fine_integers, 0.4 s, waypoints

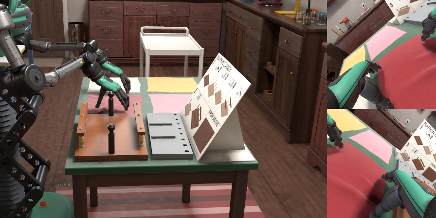R 396 39 788, 0 4 -100, 100 -7 -1, 96, tips 15 -12 123, 21 103 125, 4 106 125, -12 106 122, -27 103 103. L 410 239 789, 0 -5 -100, -100 6 0, 96, tips 15 13 123, 21 -105 124, 4 -106 125, -13 -106 122, -28 -104 102. Base. Camera 385 -1682 1406, 12 93 -34, 99 -12 3
39566,3857,78849,-22726,-21259,-357,9600,1502,-1227,12297,2150,10335,12504,406,10604,12505,-1241,10644,12177,-2749,10257,10322,41034,23923,78869,21286,-22635,492,9600,1470,1256,12285,2105,-10538,12432,392,-10632,12528,-1284,-10619,12196,-2796,-10396,10245,0,0,0

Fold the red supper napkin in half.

39566,3857,78249,-22726,-21258,-356,9600,1411,-1155,12323,2192,10576,12360,441,10588,12512,-1203,10621,12159,-2770,10447,10286,41034,23923,78269,21284,-22636,496,9600,1478,1247,12288,2099,-10558,12425,399,-10637,12523,-1338,-10656,12165,-2774,-10472,10204,-40,51,7
